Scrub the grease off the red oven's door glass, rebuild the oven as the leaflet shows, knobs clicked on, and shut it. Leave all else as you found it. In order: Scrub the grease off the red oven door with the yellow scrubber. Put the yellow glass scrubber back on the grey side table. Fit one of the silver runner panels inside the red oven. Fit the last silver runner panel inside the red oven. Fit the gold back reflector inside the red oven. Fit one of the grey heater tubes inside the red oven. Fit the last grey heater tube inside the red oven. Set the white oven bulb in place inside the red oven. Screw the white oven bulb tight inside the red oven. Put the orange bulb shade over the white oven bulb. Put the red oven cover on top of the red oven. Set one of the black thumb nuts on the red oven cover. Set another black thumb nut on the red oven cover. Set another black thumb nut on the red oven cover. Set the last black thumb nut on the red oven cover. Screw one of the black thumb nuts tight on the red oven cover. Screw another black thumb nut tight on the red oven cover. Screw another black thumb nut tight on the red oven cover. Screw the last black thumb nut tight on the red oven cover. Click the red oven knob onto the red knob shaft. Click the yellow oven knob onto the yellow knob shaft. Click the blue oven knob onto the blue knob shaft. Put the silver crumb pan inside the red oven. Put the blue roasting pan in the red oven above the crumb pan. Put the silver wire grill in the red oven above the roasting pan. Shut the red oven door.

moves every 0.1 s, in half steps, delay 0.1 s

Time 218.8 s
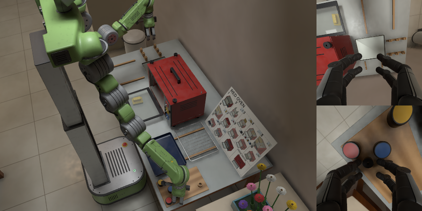C551 R514857384501600500519500598034t519475647i518525646m482525646r482475646e461769434 L479776621500600500480500598034t519525646i518475647m482475646r482525646e420740578

R495498497t500509500i500492500m500493500r500507500 L517506491500470500500t500496499i500506499m500505499r500495499
Rt500501500i500498500m500499500r500501500 L533510483500450500500t500499500i500501500m500501500r500499500e520504500
R498498500500498500500t500505498i500492498m500493498r500508498 L546512477500432500500t500496500i500506499m500505499r500494499e526498497
Rt500504500i500497500m500497500r500503500 L557514470500412500500t500501501i500498501m500499501r500501501e532496496
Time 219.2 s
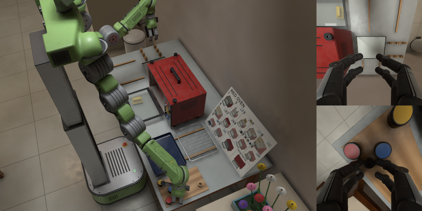C551 R514856383501600500520500598024t519480647i518521647m482521646r482478646e461769434 L482777619500600500460500592029t519523646i518478646m482478646r482523646e422741578

Ri500496501m500497501r500503501 L564518465500398498500m500498501e538496497
R498498500t500498500i500502500m500498501r500502501e498500500 L568520464500392498500e546508497
Rt500497500i500501500m500497501r500504501e502500500 L570520464500392498500i500499500e553522498
Rt500506498i500493497m500495498r500505498 L570520464502392498500r500501500
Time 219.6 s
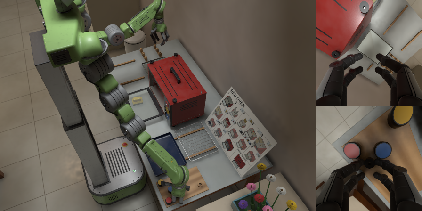C551 R514856383500600500519500598022t519481647i518520647m482518646r482482646e461769434 L496781611499600500410499544031t519523647i518476647m482476647r482523647e431741578

R498494500t500512497i500486496m500490496r500510496 L568520462502392498500
R498474502t500514496i500482494m500486494r500513494 L561516468500404498500
R499454504500498500500i500482494m500490496 L552516474500418498500
R502438520500486500500i500481493m500494497 L533526481500442498500
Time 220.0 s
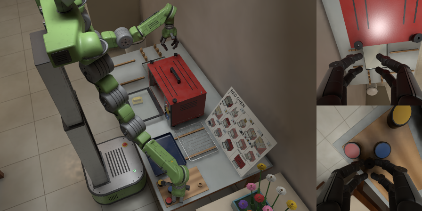C551 R514855383500600500519500598019t519483646i518518646m482508643r482492643e460769434 L511786603499600501405499469031t519524647i518476647m482476647r482524647e442745577

R507428537500470500500t500512495 L518536488500462498500
R515426566500446500500m500496498 L506540497500482498500
R524426591500422500500 L500536502
R527428607500408502500 L496522503
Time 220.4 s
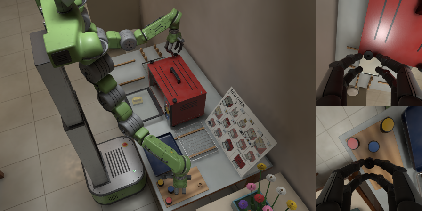C551 R516841391501600500497500600019t519483647i518518646m482506642r482493642e456772441 L517793600499600500419499442031t519524647i518476647m482476647r482524647e447749576

R528428613500404502500
R528428613502404502500
R528428613502404502500 L498498498
R528426613502402502500
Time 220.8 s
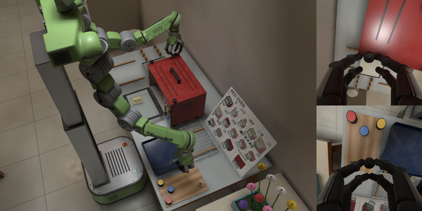C551 R523825414500600499435501576019t519483647i518518646m482506642r482493642e455773451 L517796600499600500419499442031t519524647i518476647m482476647r482524647e446751576

R528426613502402502500
R530426612502402502500
R529428615502402500500
R529430615502404500500
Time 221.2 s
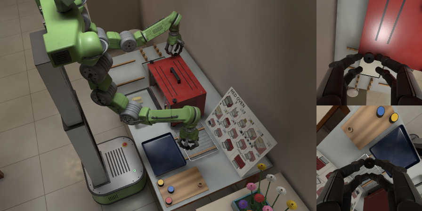C551 R529810437500600500401500516019t519483647i518518646m482506642r482493642e458769457 L517796600499600500419500442031t519524647i518476647m482476647r482524647e446751576

R531430614502404502500
R532434614500404502500
R533442616500404500500
R536448619502402500500
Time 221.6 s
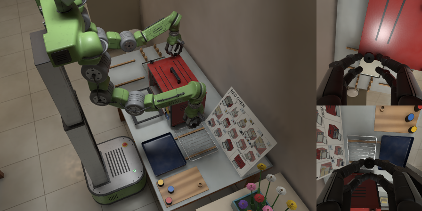C551 R537796461499600499415499448019t519483647i518518646m482506642r482493642e464758464 L517796600499600500419500442031t519524647i518476647m482476647r482524647e446751576

R538454621502402500500
R536466623502404500500
R530478622502404500500
R516494613502410500500
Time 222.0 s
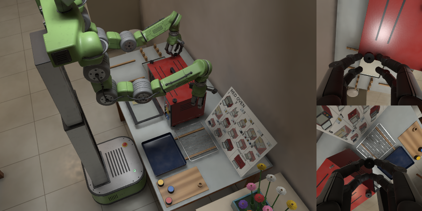C551 R545787487499600499471499404019t519483647i518518646m482506642r482493642e473747474 L517796600499600500419500442031t519524647i518476647m482476647r482524647e446751576

R503504599502420498500
R491514571502440498500
R486514545502460500500
R490510520502480500500
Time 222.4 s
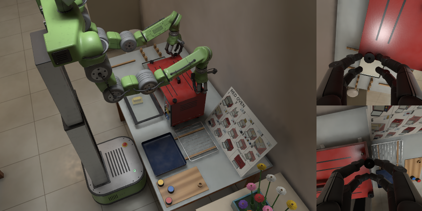C551 R548787508499600499528499404019t519483647i518518646m482506642r482493642e477743483 L517796601499600500419500442031t519524647i518476647m482476647r482524647e446751576

hold
hold
Re495474497
Re495474497
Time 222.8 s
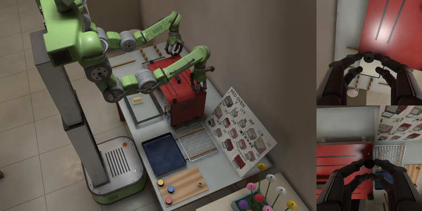C551 R547789511500600499536499407019t519483647i518518646m482506642r482493642e476744484 L517796600499600500419500442031t519524647i518476647m482476647r482524647e446751576

R496498499e500482498
Re502492500
hold
hold
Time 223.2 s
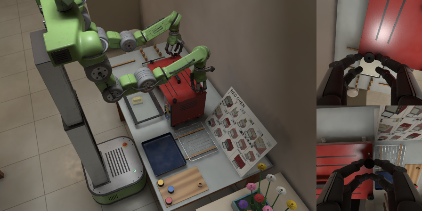C551 R546789511499600499536500407019t519483647i518518646m482506642r482493642e475740484 L517796600499600500419500442031t519524647i518476647m482476647r482524647e446751576

hold
hold
R497498496
R497498496
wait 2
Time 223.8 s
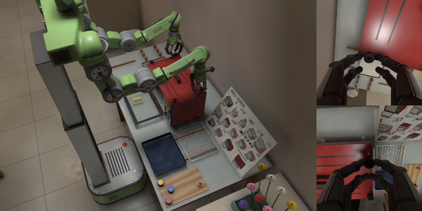C551 R546789510500600499536500407019t519483647i518518646m482506642r482493642e475741484 L517796600499600500419500442031t519524647i518476647m482476647r482524647e446751576

hold
Ri500483493
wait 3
R498500500
R500504502
R505506503
R505506503502500500500
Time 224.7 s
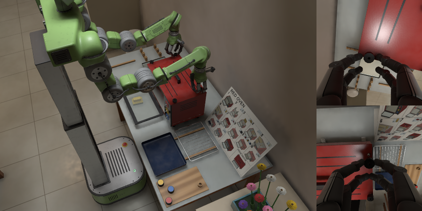C551 R547790511500600499536500407019t519483646i518518646m482506642r482493642e476741484 L517796600499600500419500442031t519524647i518476647m482476647r482524647e446751576

R505506503
R505508503
R503506504
R500508502500500498500
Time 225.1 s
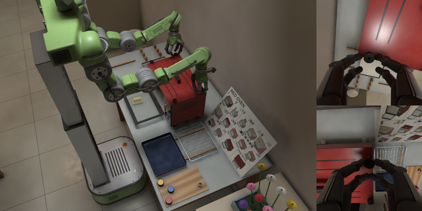C551 R549791512500600500536500407019t519483646i518518646m482506642r482493642e477741484 L517796600499600500419500442031t519524647i518476647m482476647r482524647e446751576

R500510500
R500510500
R498508500
R498508498
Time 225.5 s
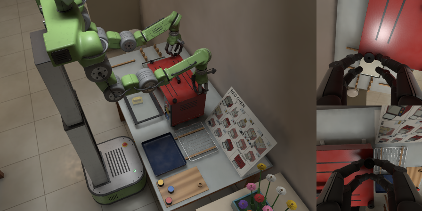C551 R549794512500600500536500407019t519483646i518518646m482506642r482493642e477742485 L517796600499600500419500442031t519524647i518476647m482476647r482524647e446751576

R498510498
R498510498
R496508499
hold
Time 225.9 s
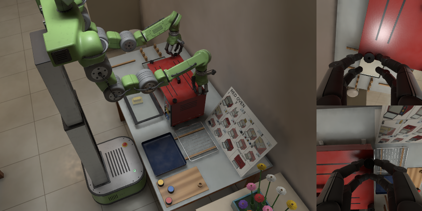C551 R549796512500600500536500407019t519483646i518518646m482506642r482493642e477744485 L517796600499600500419500442031t519524647i518476647m482476647r482524647e446751576

hold
R497502496500504500500 L498498498500502500500t500496500i500504500m500504500r500496500
R497500494500506500500 L498498500500506500500t500494500i500506500m500505500r500494500
R495500495500508500500 L498498500502508500500t500494500m500506500
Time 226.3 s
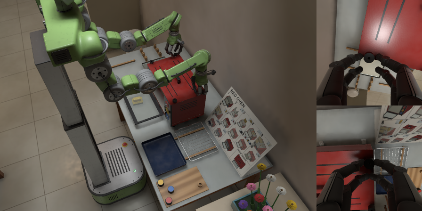C551 R549796512501600500535500406019t519483646i518517646m482506642r482493642e477744484 L517796600499600500418499443027t519521647i518478647m482478647r482522647e446751576

R495500497500516500500t499514495i501483494m500495498r500505498 L500498500502514500500t500495500i500502500m500506500r500494500
R496500503500552500500 L504498501500552500500t500495498i500506498m500505498r500495498
R496500511500594502500i501482494m500494498r500506498 L509498502500592498500t500490495i500515494m500512494r500487494
R499500515500616502500i501483494m500495498r500505498 L515498501500612498500t500485493i500523490m500518491r500481491
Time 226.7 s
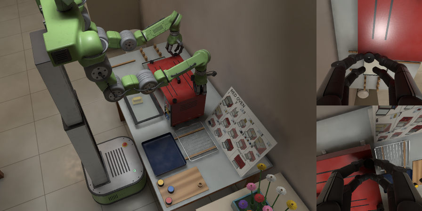C551 R549796513501600500509500400019t518482647i518517646m482506642r482493642e477745485 L518796601499600501405500467021t519518647i518481647m482485646r482515646e446750576

R501500514500618500500i501484494m500496498r500504498 L516498499500616500500i500523490
R504500511500618500500t500513495i501485495m500497499r500503499 L515496493500618500500t500486494
R508500511500618500500t500511495i500486495m500499499r500501499 L512496489500618500500t499485494
R510500508500618500500t501511496i500487496m500499500r500501500 L512496487500618500500
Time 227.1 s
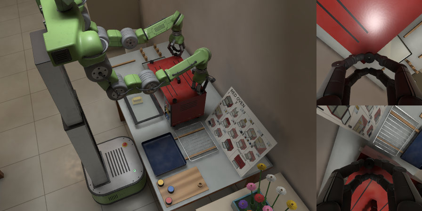C551 R550796516501600500430500429019t518483647i518518646m482506643r482493643e479747487 L522796601500600500413500550018t519517646i518482646m482494641r482505641e449746576

R511500506500618500500t501510497i500488496m500499500r500501500 L509496484500618498500
R513500502500618500500t500511496i500485495m500498499r500502499 L505496483500616498500
R514500499502618500500 L502496481500616500500
R515500495502618500500i500487495m500499499r500501499 L498496480500618500500
